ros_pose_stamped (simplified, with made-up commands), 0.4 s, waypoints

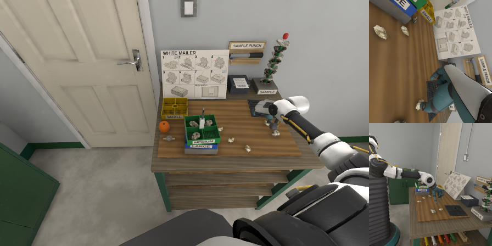R 427 -627 73, 13 -37 -92, 93 36 -2, 44, tips 15 6 124, 15 87 126, 6 43 74, -10 40 66, -22 39 59. Base. Head -24 49. Camera 60 -37 694, 60 -26 -76, -41 -91 0
pose: {position: {x: 0.4273, y: -0.6271, z: 0.0734}, orientation: {x: 0.551, y: 0.811, z: -0.119, w: 0.159}}
gripper: {position: 0.0439}
thumb: {thumb_x: 0.0147, thumb_y: 0.0062, thumb_z: 0.1244}
index: {index_x: 0.0148, index_y: 0.0870, index_z: 0.1257}
middle: {middle_x: 0.0060, middle_y: 0.0432, middle_z: 0.0739}
ring: {ring_x: -0.0097, ring_y: 0.0400, ring_z: 0.0659}
little: {little_x: -0.0215, little_y: 0.0394, little_z: 0.0592}
base: {forward: 0.0000, left: 0.0000, turn_left: 0.000}
head: {pan: -0.419, tilt: 0.854}

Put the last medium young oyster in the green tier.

pose: {position: {x: 0.4291, y: -0.6283, z: 0.0716}, orientation: {x: 0.551, y: 0.811, z: -0.119, w: 0.157}}
gripper: {position: 0.0434}
thumb: {thumb_x: 0.0149, thumb_y: 0.0067, thumb_z: 0.1242}
index: {index_x: 0.0149, index_y: 0.0872, index_z: 0.1257}
middle: {middle_x: 0.0057, middle_y: 0.0434, middle_z: 0.0740}
ring: {ring_x: -0.0098, ring_y: 0.0399, ring_z: 0.0659}
little: {little_x: -0.0216, little_y: 0.0395, little_z: 0.0593}
base: {forward: 0.0440, left: 0.0265, turn_left: -0.182}
